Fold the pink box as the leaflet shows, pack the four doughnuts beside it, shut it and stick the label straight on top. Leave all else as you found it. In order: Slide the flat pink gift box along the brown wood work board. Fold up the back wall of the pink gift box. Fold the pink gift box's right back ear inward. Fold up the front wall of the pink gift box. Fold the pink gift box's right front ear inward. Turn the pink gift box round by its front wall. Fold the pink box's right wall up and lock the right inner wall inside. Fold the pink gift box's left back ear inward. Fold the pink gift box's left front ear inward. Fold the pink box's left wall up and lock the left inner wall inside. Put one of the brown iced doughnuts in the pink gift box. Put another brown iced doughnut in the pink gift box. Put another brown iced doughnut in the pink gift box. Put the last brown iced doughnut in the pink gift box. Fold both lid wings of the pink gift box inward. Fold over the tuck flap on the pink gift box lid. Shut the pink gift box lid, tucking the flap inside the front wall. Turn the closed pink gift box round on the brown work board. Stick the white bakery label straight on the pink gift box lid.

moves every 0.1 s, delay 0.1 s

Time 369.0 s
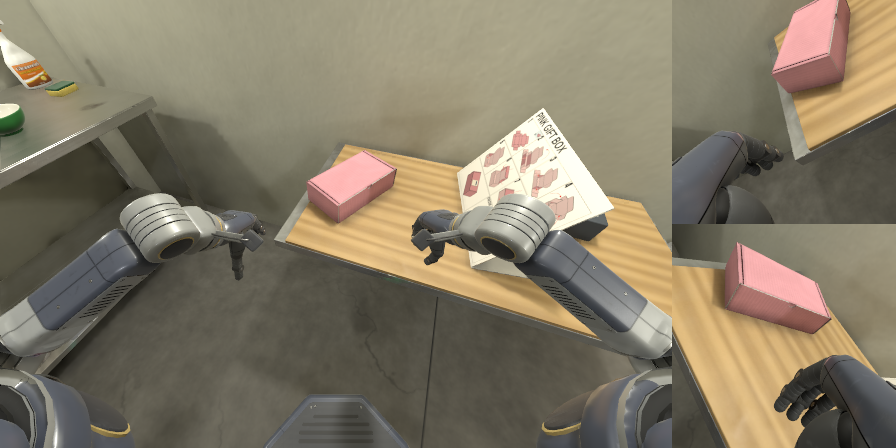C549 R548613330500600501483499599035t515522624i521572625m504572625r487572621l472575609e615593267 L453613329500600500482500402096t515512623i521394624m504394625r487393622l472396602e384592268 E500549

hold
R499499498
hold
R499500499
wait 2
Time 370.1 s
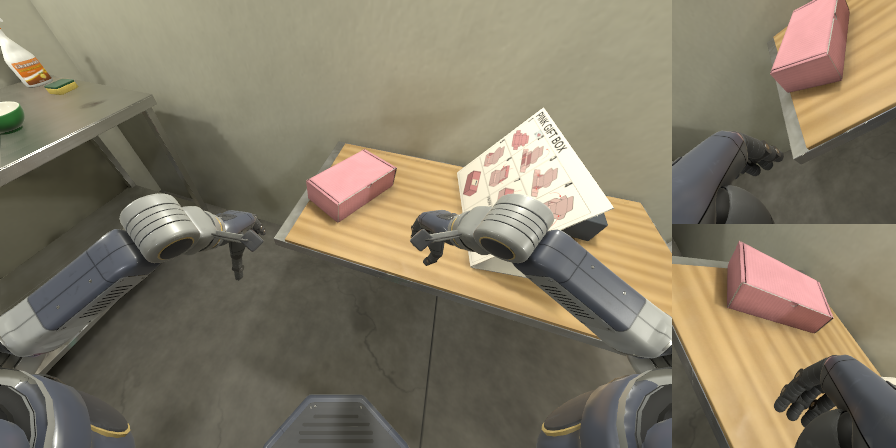C549 R548613329500600500483500599035t515522624i521572625m504572625r487572621l472575609e617593266 L454614329500600500482500402096t515512623i521394624m504394625r487393622l472396602e386592266 E500549

B461463505
B457459506
B456458507
B457459507
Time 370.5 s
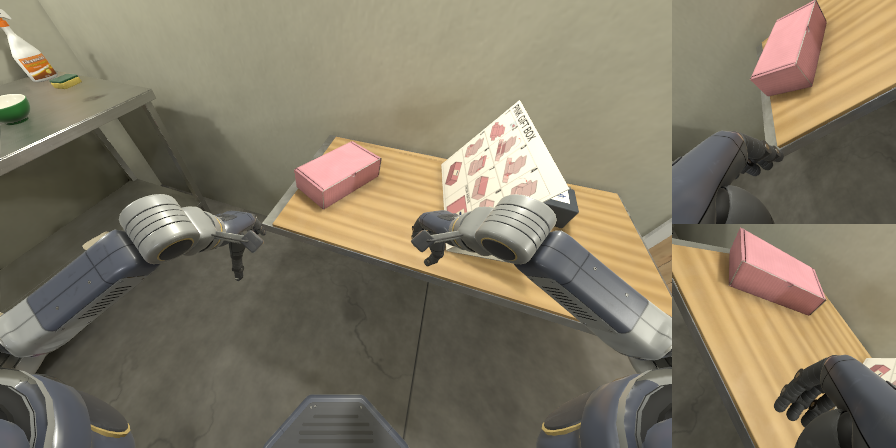C549 R548613329500600501483499599035t515522624i521572625m504572625r487572621l472575609e615593267 L453613329500600500482500402096t515512623i521394624m504394625r487393622l472396602e384592268 E500549

B460462506
B466467505
B474475504
B483484503
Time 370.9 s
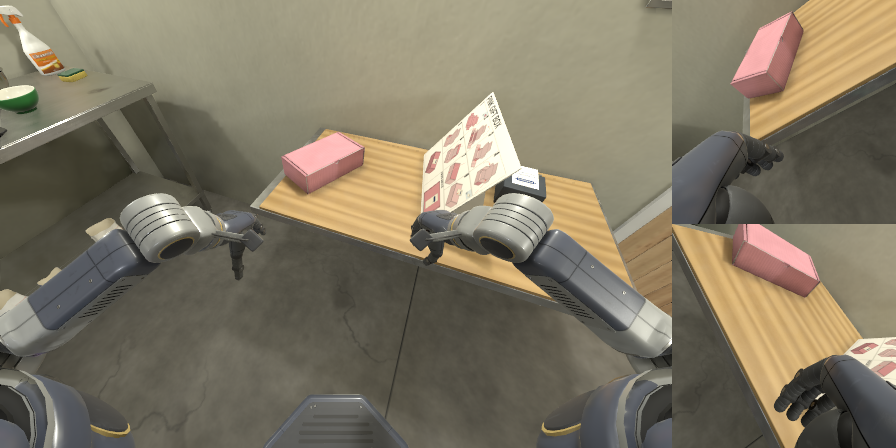C549 R547613330500600501483499598035t515522624i521572625m504572625r487572621l472575609e615593268 L453613329500600500482500402096t515512623i521394624m504394625r487393622l472396602e384592269 E500549

B492493501
B500495501
B505490501
B507482502
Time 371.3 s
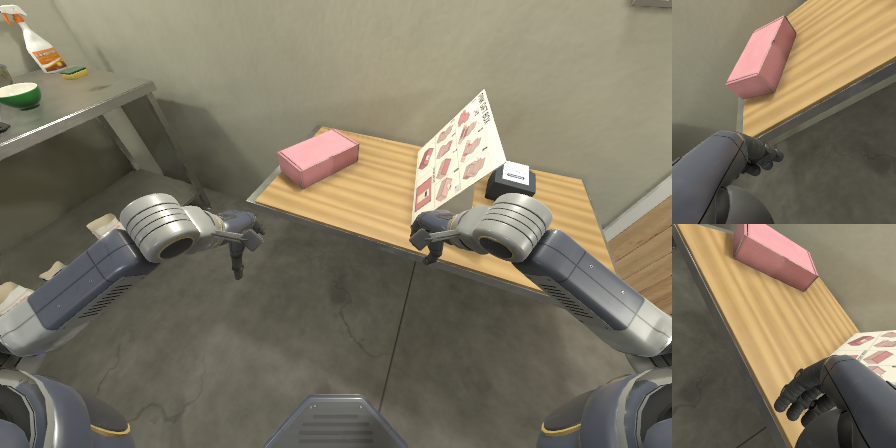C549 R547613330500600501483499598035t515522624i521572625m504572625r487572621l472575609e615593268 L453613330500600500482500402096t515512623i521394624m504394625r487393622l472396602e384592268 E500549

B510474503
B512466504
B515459504
B517453505
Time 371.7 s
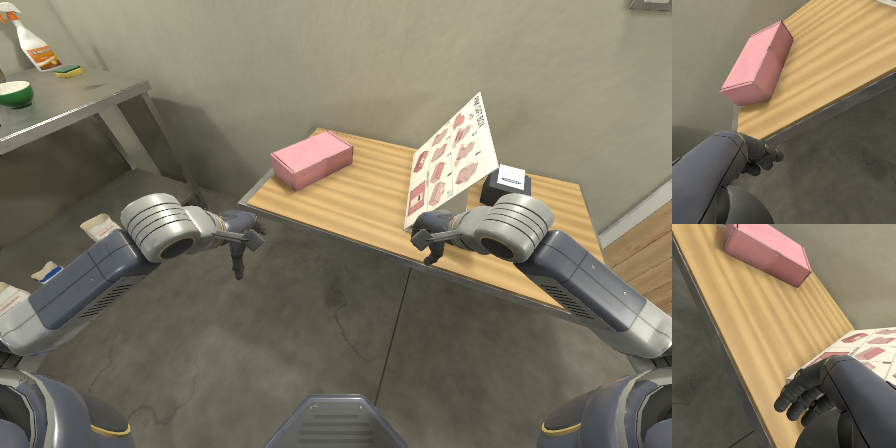C549 R548613330500600500483500599035t515522624i521572625m504572625r487572621l472575609e616593267 L454613329500600500482500402096t515512623i521394624m504394625r487393622l472396602e385592268 E500549

B520448506
B521444507
B523441507
B524438507
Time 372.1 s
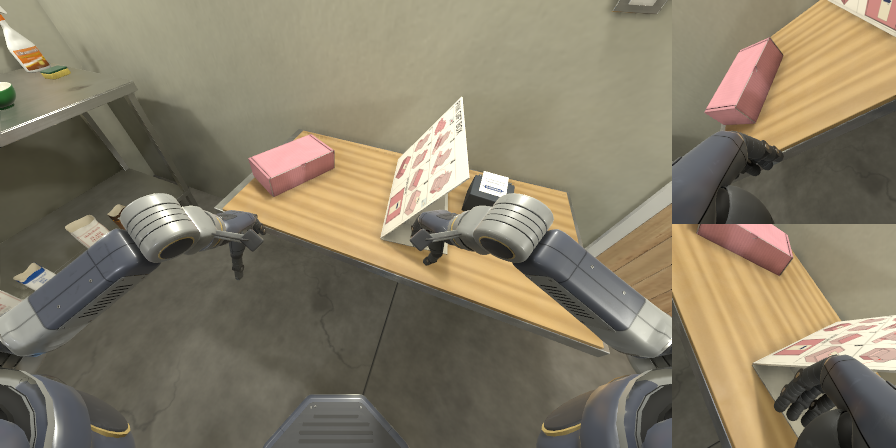C549 R548613330500600500483500599035t515522624i521572625m504572625r487572621l472575609e616593267 L453613329500600500482500402096t515512623i521394624m504394625r487393622l472396602e385592268 E500549

B525435507
B525434508
B525434508
B524435507
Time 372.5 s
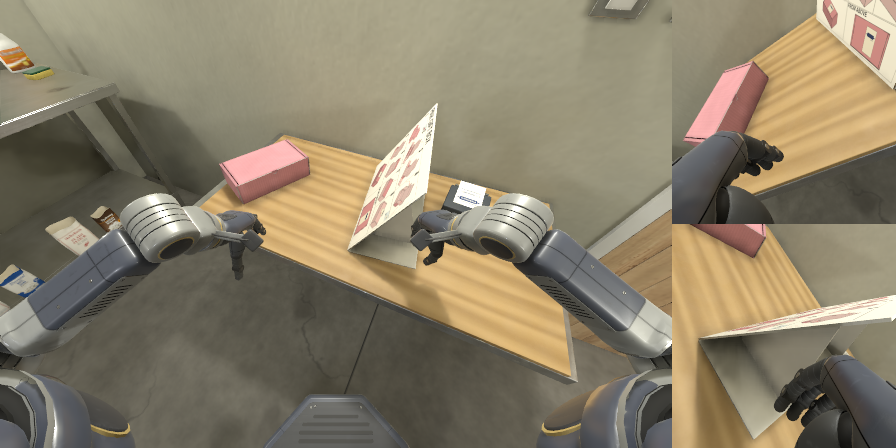C549 R548613330500600500483500599035t515522624i521572625m504572625r487572621l472575609e615593267 L453613329500600500482500402096t515512623i521394624m504394625r487393622l472396602e385592268 E500549

B524437507
B523441507
B522445507
B519449506
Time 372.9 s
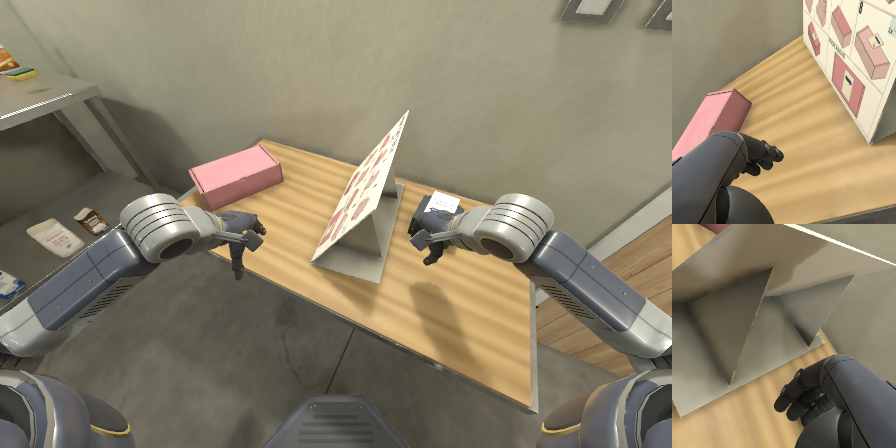C549 R547613329500600500483500599035t515522624i521572625m504572625r487572621l472575609e615593267 L453613329500600500482500402096t515512623i521394624m504394625r487393622l472396602e384592268 E500549

B517454505
B515460504
B513467504
B510474503
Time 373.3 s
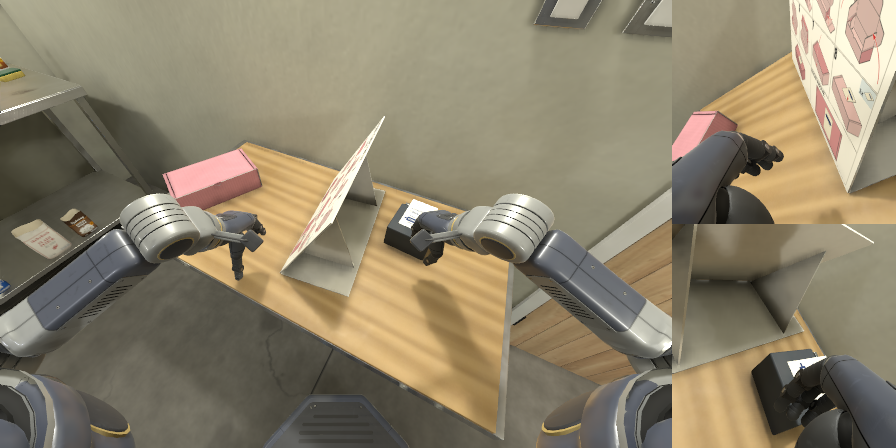C549 R547613329500600500483500598035t515522624i521572625m504572625r487572621l472575609e615593267 L453613329500600500482500402096t515512623i521394624m504394625r487393622l472396602e384592268 E500549

B507482502
B504490501
hold
hold
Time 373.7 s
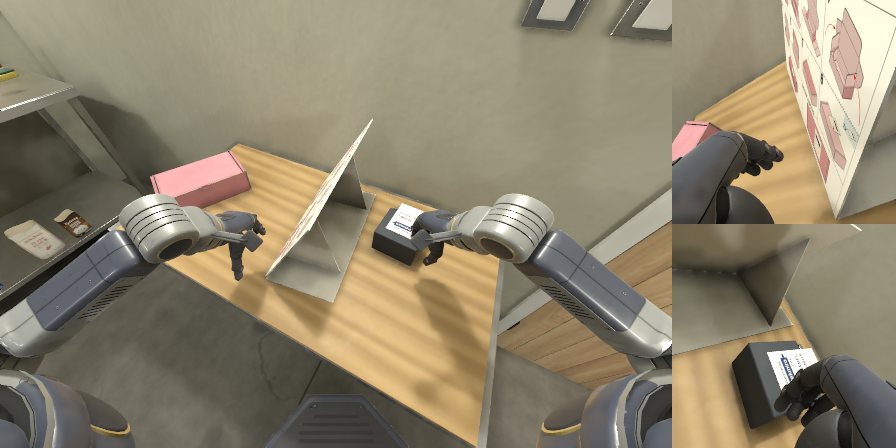C549 R547614329500600500483500599035t515522624i521572625m504572625r487572621l472575609e614593267 L453613329500600500482500402096t515512623i521394624m504394625r487393622l472396602e383592267 E500549

hold
hold
hold
hold
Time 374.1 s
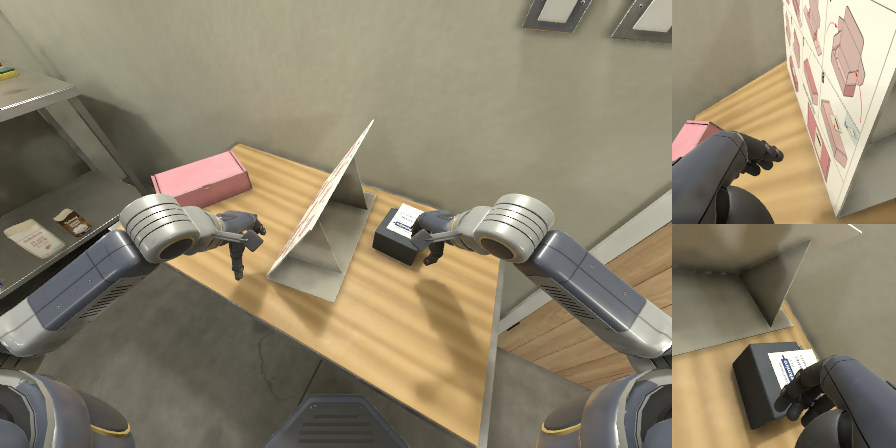C549 R548613329500600500483500599035t515522624i521572625m504572625r487572621l472575609e616593267 L453613329500600500482500402096t515512623i521394624m504394625r487393622l472396602e385592268 E500549

hold
hold
Lt502499500i500499500
Lt527482502i501494497m500494499r500498499
Lt554452492i503478488m500480496r499489496l498497498
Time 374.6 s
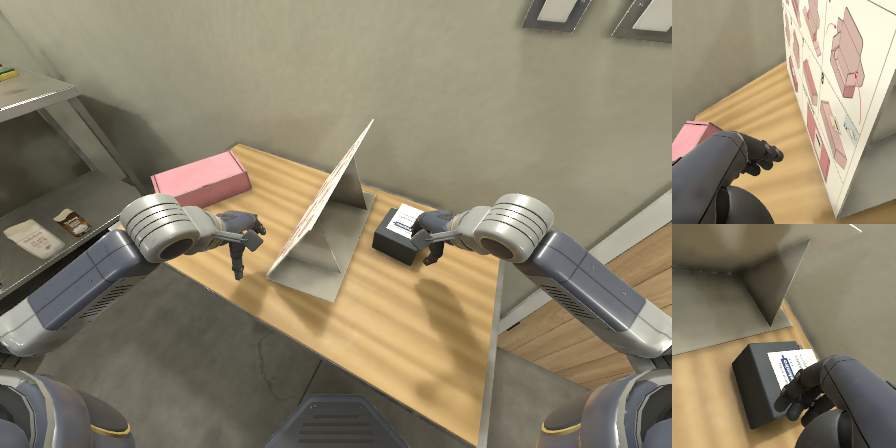C549 R548613329500600500483500599035t515522624i521572625m504572625r487572621l472575609e615593267 L453613329500600500482500402096t515512623i521394624m504394625r487393622l472396602e385592268 E500549

Lt556424473i505470481m501470491r497479490l495493495
Lt524413455i504474480m501464481r496470482l491486489
Lt490431460m501478486l490484486
Li501494493m500489491l493489489
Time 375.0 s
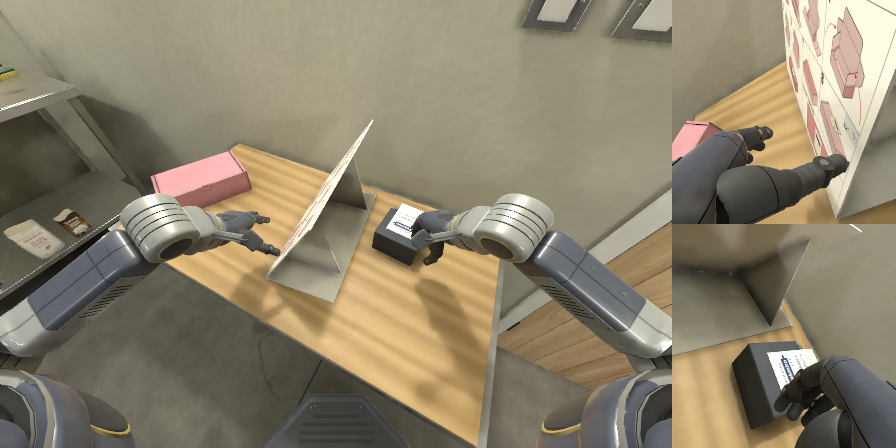C549 R548613329500600500483500599035t515522624i521572625m504572625r487572621l472575609e615593267 L453613329500600500482500402059t580437599i525365606m504361615r485371611l468390598e384592268 E500549

Lt491489493m500496496r499496496l497495494
Lt496502505i502500500m500515511r500504503
Lt491509512i502512510m500569519r502543519l501516511
Lt482514516i503522515m501604486r505590502l509558513
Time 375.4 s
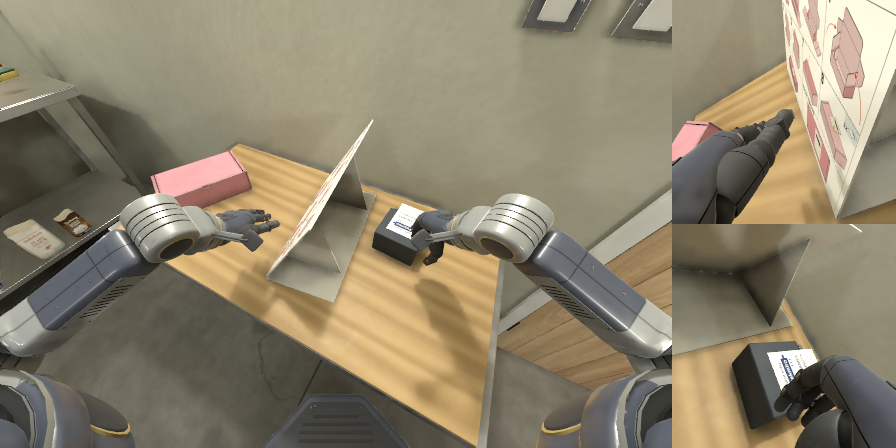C549 R548613329500600500483500599035t515522624i521572625m504572625r487572621l472575609e615593267 L453613329500600500482500402029t563402578i526362604m505353609r483360603l461380589e384592268 E500549

Lt475515512m501584448r506593456l516580483
Lt479511506i501511505m501538442r505555441l514560454
Lt489507502l510523458
Lt496503499i500502500l503502481
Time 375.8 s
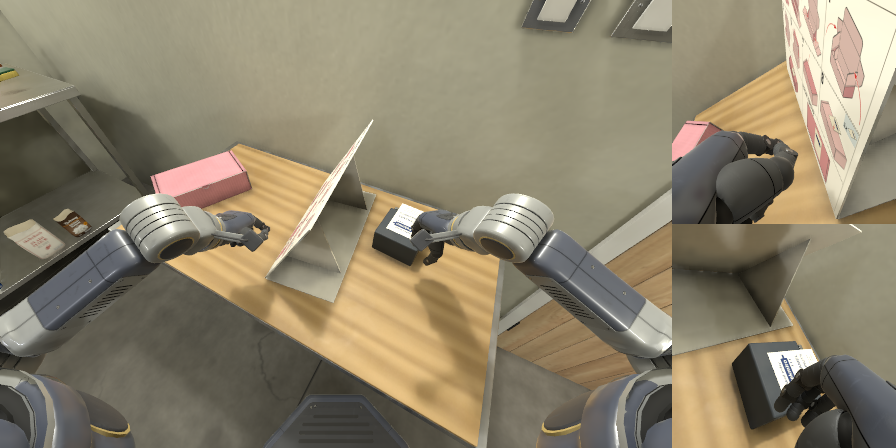C549 R548613329500600500483500599035t515522624i521572625m504572625r487572621l472575609e615593267 L453613329500600500482500402000t536418594i529388621m506460575r490464574l476462577e384592268 E500549

Lt500503500i500501500m500500496
R501500501502498501500 Lt500502501i501498499r500500498l500500498
R505502504506495504500 Lt500501500i501497498r500500498
R509504508510491507500 Li501496497r500500498l500500498
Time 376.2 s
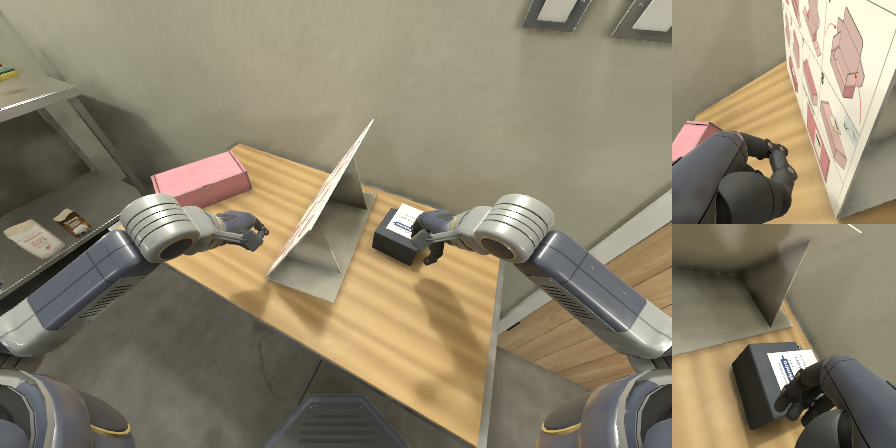C549 R548613330499600501482499598035t515522624i521572625m504572625r487572621l472575609e616593266 L453613329500600500482500402000t533422594i528394624m505460564r490464562l478464558e385592268 E500549

R513505512512490509500 Li500497498r500499498
R515506515513490509500 Li500497497l501500498
R515507516513490508500 Ll501499499
R515507517512490508500 Li500502500l500499499
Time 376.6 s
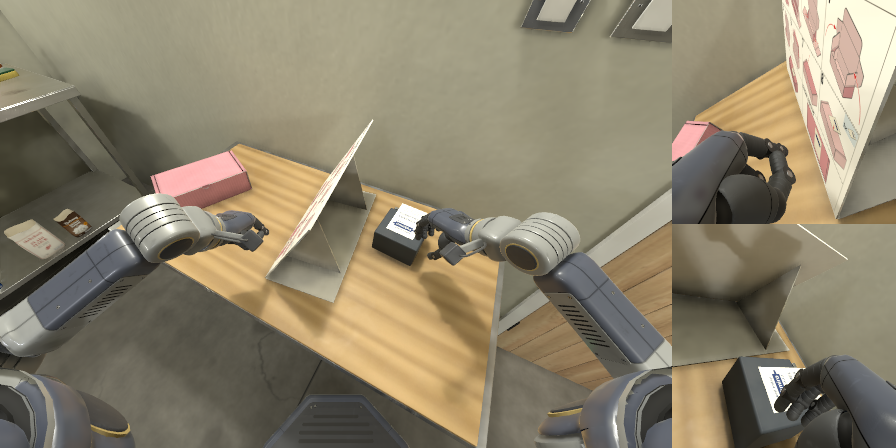C549 R552616336486598517469480593035t515522624i521572625m504572625r487572621l472575609e614602248 L453613329500600500482500402000t533422594i528392624m505460564r490463559l478464556e384592268 E500549

R515507517512490508500 Li500498499r500499500
R515507517513490508500e493508485
R515507517513491508500e492509492
R516507517512491508500
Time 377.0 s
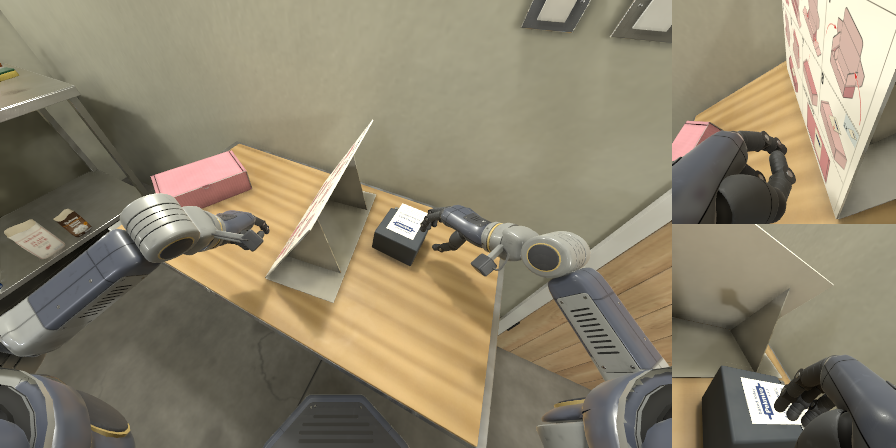C549 R558619344471591531460459582035t515522624i521572625m504572625r487572621l472575609e611607239 L453613329500600500482500402000t533422594i528391622m505460564r490462559l478463555e384592268 E500549

R516507517512490508500
R515507517513490508500
R514507517513490508500
R514507517513490508500
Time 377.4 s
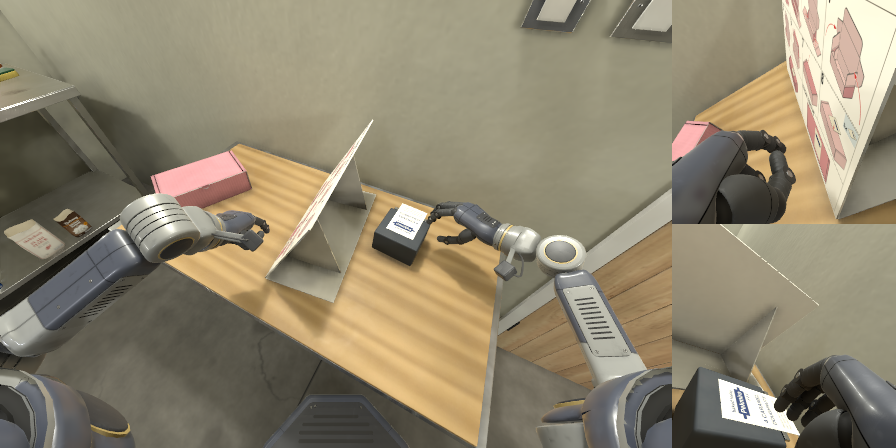C549 R565622352455579541456440567035t515522624i521572625m504572625r487572621l472575609e604614241 L453613329500600500482500402000t533422594i528390621m505460564r490462559l478463555e384592268 E500549

R514508517513490508500
R514509517513490508500
R514511517512490507500
R512512515512490507500
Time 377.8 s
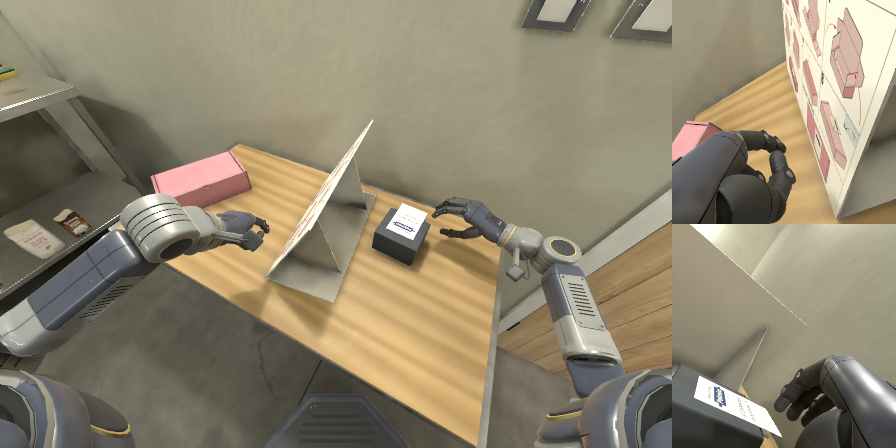C549 R570625360439564547456424547035t515522624i521572625m504572625r487572621l472575609e600617252 L453613329500600500482500402000t533422594i528390621m505460564r490462559l478463555e384592268 E500549

R508512508512491508500
R503511503510493507500
R501506500506496503500
hold
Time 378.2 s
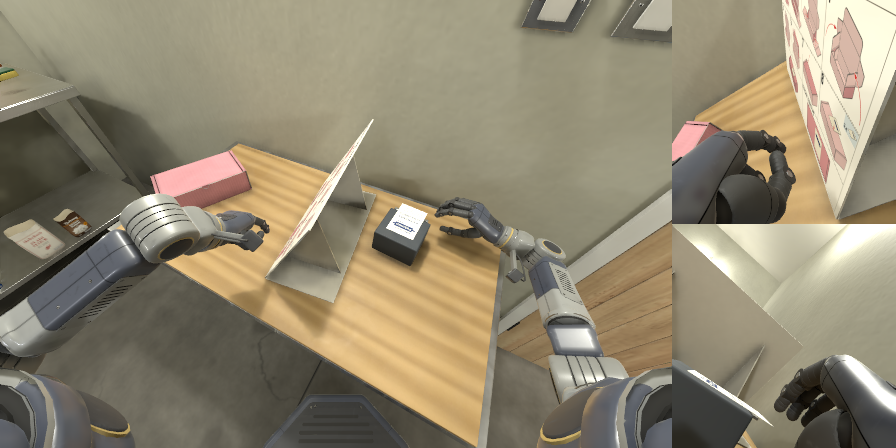C549 R573629365426548548460412527035t515522624i521572625m504572625r487572621l472575609e598615266 L453613329500600500482500402000t533422594i528390621m505460564r490462559l478463555e384592268 E500549

R500499498500500500500
R500499499
hold
hold
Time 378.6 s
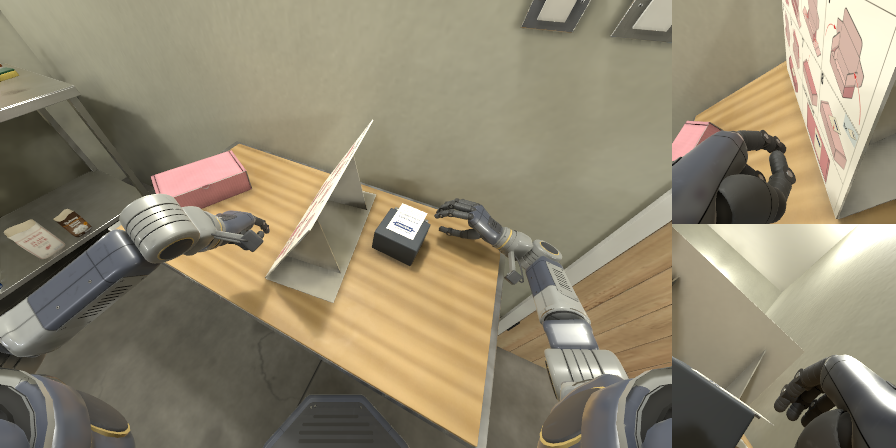C549 R573630365425547548461411525035t515522624i521572625m504572625r487572621l472575609e598614268 L453613329500600500482500402000t533422594i528390621m505460564r490462559l478463555e384592268 E500549

hold
R487499506t500503500i500497500m500497500r500498500l500498500
R475499514t500505500i500495500m500495500r500495500l500496500e495500508
R470499517t500501500i500499500m500499500l500495500e494500511
R473499516t500505499i500497499m500499499e493500511
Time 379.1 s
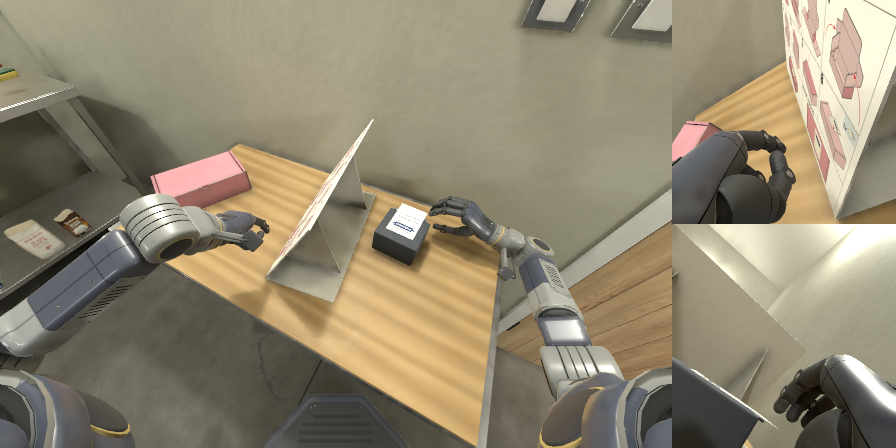C549 R568630368425547548461412525030t515524624i521569625m504569626r487570621l472573609e596614269 L453613329500600500482500402000t533422594i528390621m505460564r490462559l478463555e384592268 E500549

R483499509t500502500i500498500m500498500e494500507
R494499502t500504500i500497500m500498500
Rt500508498i500496499m500497499
Rt500502500i500497500m500497500r500497500l500496500
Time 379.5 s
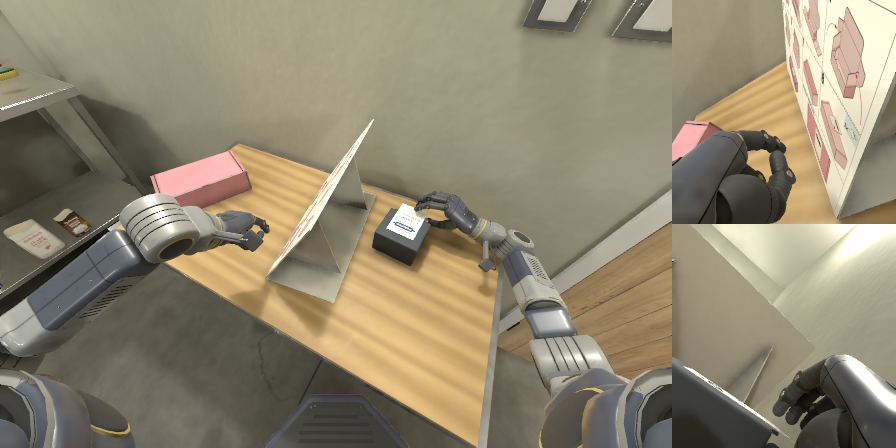C549 R561630372426547548461412525024t515528624i521566625m504567625r487567621l472569609e595615272 L453613329500600500482500402000t533422594i528390621m505460564r490462559l478463555e385592268 E500549

Rt500502500i500497500m500496500r500495500l500494500
Rt500500501i500498501m500496501l500494500
Rt500502500i500496500m500495500r500495500l500494500
Rt500503500i500496500m500495500r500495500l500494500
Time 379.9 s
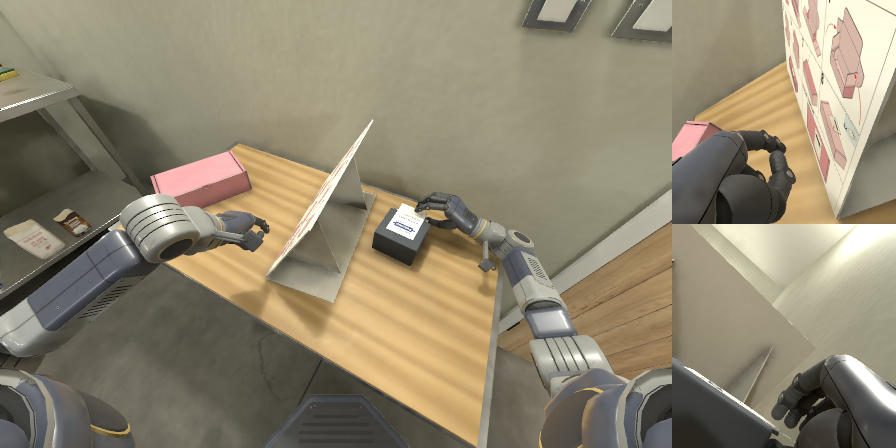C549 R561630372426547548461412525016t515531624i521563625m504563625r487563621l472564610e594615272 L453613329500600500482500402000t533422594i528390621m505460564r490462559l478463555e384592268 E500549

Ri500495500m500495500r500495500l500494500
Rt500503500i500495500m500495500r500495500l500494500
Rt500503501i500495500m500495500r500495500l501495500
Ri500495500m500495500r500495500
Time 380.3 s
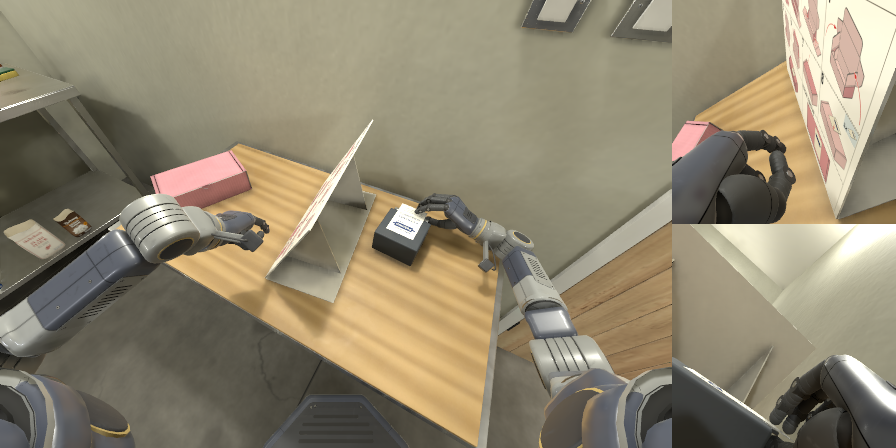C549 R561630372426547548461412525008t515534624i521557625m504557625r487557622l472556610e594615272 L453613329500600500482500402000t533422594i528390621m505460564r490462559l478463555e384592268 E500549

Rt499504500i500499500m500499500r500496500
Rt499506500i500501500r500497500
Rt500506499m500501499
Rt500503499i500496499m500497499r500496500l500497500
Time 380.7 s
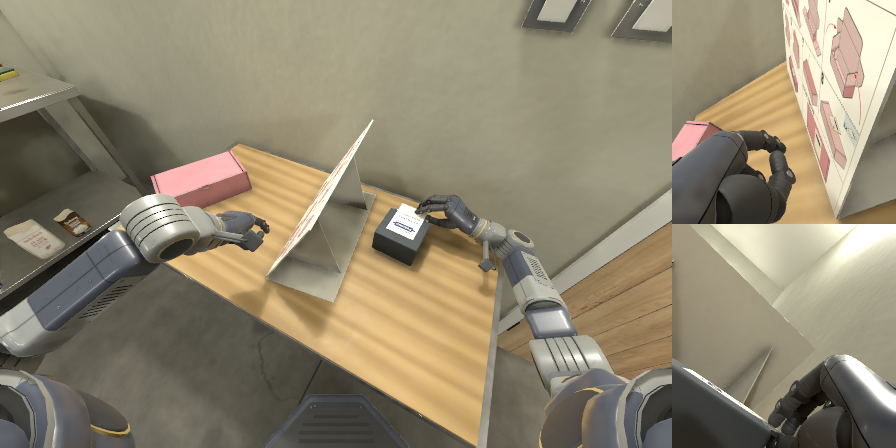C549 R561629372426547548461412525002t515539625i521556626m504555626r487552622l473553610e595615272 L453613329500600500482500402000t533422594i528390621m505460564r490462559l478463555e384592268 E500549

Rt501506497i500493498m500495498
Rt501510496i499490497m500494498
R500499499t502512495
R501493499
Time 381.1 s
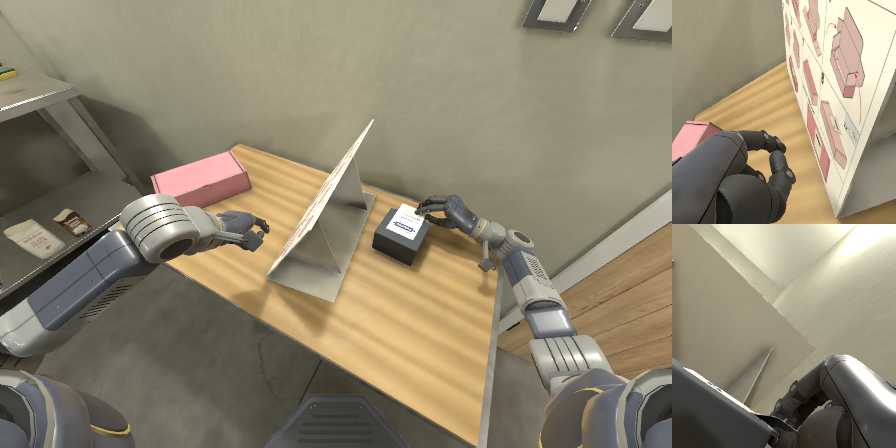C549 R561629373426547548461412525000t515542624i521554626m504554626r487548622l473550610e595615272 L453613329500600500482500402000t533422594i528390621m505460564r490462559l478463555e385592268 E500549

R502484498
R505469496m501495498
R509461494500502500500t501510496
R507470492498508499500e509503478
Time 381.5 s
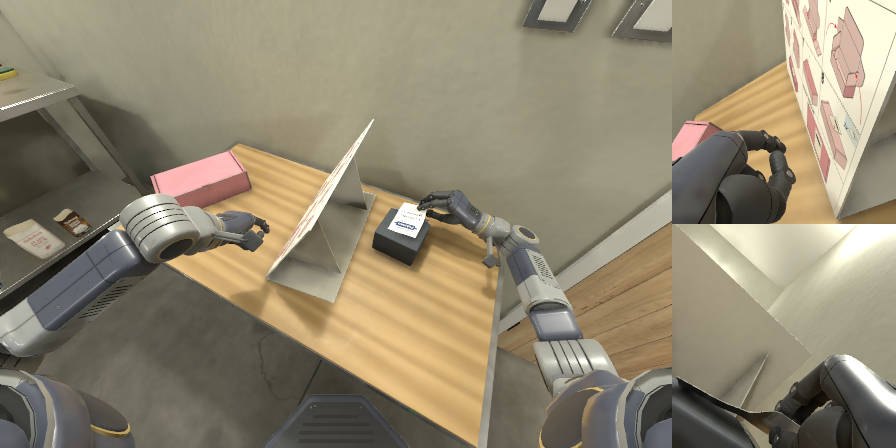C549 R561623372426547548461412525000t515543623i521554626m504554625r487548622l473550610e596614270 L453613329500600500482500402000t533422594i528390621m505460564r490462559l478463555e384592267 E500549

R505485492495514499500
R504491491494517499500
R505490490494518499500
R506490489494518499500
